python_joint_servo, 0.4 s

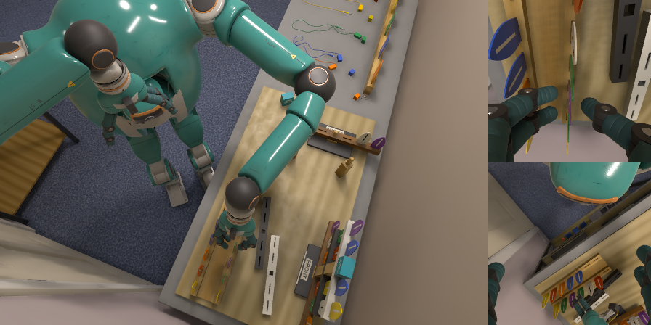R joints 123 45 -60 118 124 -97 4, 263 -16 380, 0 0 -100, -19 98 0, 126, tips 0 -75 146, 12 74 147, -12 74 147. L joints 87 49 -75 94 -102 65 113, 547 72 118, 25 -23 -94, 68 73 0, 22, tips 0 20 145, 12 -19 147, -12 -19 147. Torso joints 469. Base. Camera 664 57 985, -34 15 -93, 41 91 -1
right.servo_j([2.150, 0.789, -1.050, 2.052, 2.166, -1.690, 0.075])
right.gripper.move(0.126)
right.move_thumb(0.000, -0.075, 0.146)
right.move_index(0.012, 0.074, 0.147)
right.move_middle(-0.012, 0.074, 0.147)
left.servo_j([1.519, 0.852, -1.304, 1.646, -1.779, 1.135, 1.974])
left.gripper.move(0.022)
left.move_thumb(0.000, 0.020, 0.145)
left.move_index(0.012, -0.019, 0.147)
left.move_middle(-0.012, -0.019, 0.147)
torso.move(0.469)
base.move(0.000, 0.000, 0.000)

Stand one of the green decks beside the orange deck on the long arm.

left.servo_j([1.459, 0.826, -1.325, 1.623, -1.841, 1.075, 1.975])
left.gripper.move(0.007)
left.move_thumb(0.000, 0.012, 0.145)
left.move_index(0.012, -0.012, 0.147)
left.move_middle(-0.012, -0.011, 0.147)
